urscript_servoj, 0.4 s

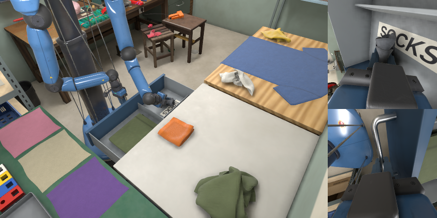R joints -60 -17 106 -12 -83 -27, 256 -2 55, 24 -1 -97, 97 -3 24, 12. L joints -25 14 54 -45 -92 32, 450 218 29, 3 77 -64, -2 -64 -77, 21. Torso joints 660. Base. Camera 1103 -615 1047, -44 53 -72, 79 61 -3
servoj([-1.0517, -0.2926, 1.8441, -0.2135, -1.4403, -0.4725]) # right
rq_move(223) # right
servoj([-0.4340, 0.2387, 0.9353, -0.7863, -1.5973, 0.5528]) # left
rq_move(198) # left
set_torso([0.660])
set_base([0.000, 0.000, 0.0000])

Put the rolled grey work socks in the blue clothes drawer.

servoj([-1.0530, -0.2945, 1.8483, -0.2114, -1.4431, -0.4713]) # right
rq_move(255) # right
servoj([-0.4033, 0.1860, 1.0698, -0.8002, -1.6331, 0.4736]) # left
rq_move(90) # left
